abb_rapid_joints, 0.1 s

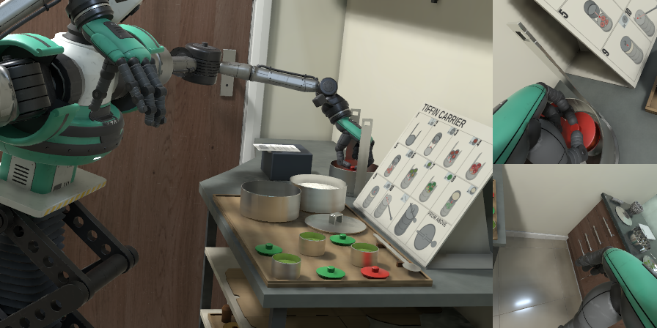R joints 121 99 -57 137 -81 103 -133, 327 -335 311, -1 0 -100, 98 -18 -1, 96, tips 15 -12 123, 21 106 124, 4 106 125, -13 107 122, -28 104 102. L joints 99 81 -96 66 118 -51 -31, 550 564 57, -1 -12 -99, -99 14 -1, 2, tips 18 -33 106, 19 -57 108, 6 -45 63, -10 -43 56, -22 -42 51. Torso joints 184. Base. Camera 838 -1458 535, -26 94 -23, 95 29 8
T_ROB_R: MoveAbsJ [120.8,99.5,-57.5,136.8,-81.1,102.7,-133.2], vmax, fine, tool0;
T_ROB_R: g_MoveTo 96.0;
T_ROB_R: Set_thumb [15.0,-12.1,123.1];
T_ROB_R: Set_index [21.1,105.7,124.2];
T_ROB_R: Set_middle [4.0,106.3,125.3];
T_ROB_R: Set_ring [-12.5,106.7,121.6];
T_ROB_R: Set_little [-28.1,104.4,102.2];
T_ROB_L: MoveAbsJ [99.0,80.9,-95.7,66.2,117.6,-51.3,-30.6], vmax, fine, tool0;
T_ROB_L: g_MoveTo 2.5;
T_ROB_L: Set_thumb [18.5,-33.5,106.3];
T_ROB_L: Set_index [19.3,-57.1,107.9];
T_ROB_L: Set_middle [6.2,-44.7,62.7];
T_ROB_L: Set_ring [-9.8,-43.0,55.9];
T_ROB_L: Set_little [-21.9,-42.1,50.9];
Set_torso [184.1];
Set_base [0.0,0.0,0.0];

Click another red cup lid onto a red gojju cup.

T_ROB_R: MoveAbsJ [120.6,99.6,-57.7,136.9,-81.2,102.5,-133.3], vmax, fine, tool0;
T_ROB_R: Set_index [21.1,105.6,124.3];
T_ROB_R: Set_ring [-12.6,106.7,121.6];
T_ROB_L: MoveAbsJ [101.8,79.5,-100.9,64.4,120.3,-51.2,-31.7], vmax, fine, tool0;
T_ROB_L: g_MoveTo 0.0;
T_ROB_L: Set_thumb [18.3,-38.0,103.5];
T_ROB_L: Set_index [20.0,-49.7,103.7];
T_ROB_L: Set_middle [6.1,-44.8,62.6];
T_ROB_L: Set_ring [-10.0,-42.4,56.0];
T_ROB_L: Set_little [-21.6,-42.1,51.0];
Set_torso [185.1];
